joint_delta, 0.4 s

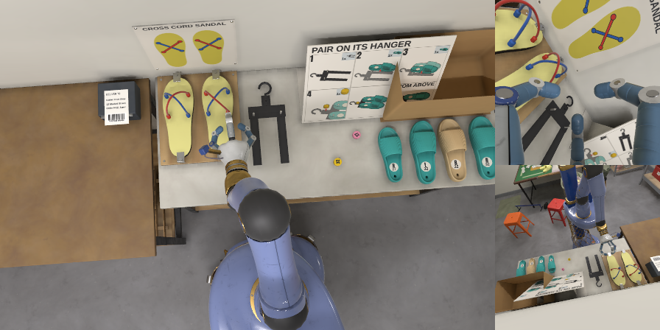R joints 8 32 8 142 15 -62 53, 567 -52 953, 90 -21 -38, 0 -89 46, 50, tips 0 -33 134, 28 16 134, -28 16 134. Torso joints 538. Base. Camera 230 20 2160, 16 -6 -98, -37 -93 -1

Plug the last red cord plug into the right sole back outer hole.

done
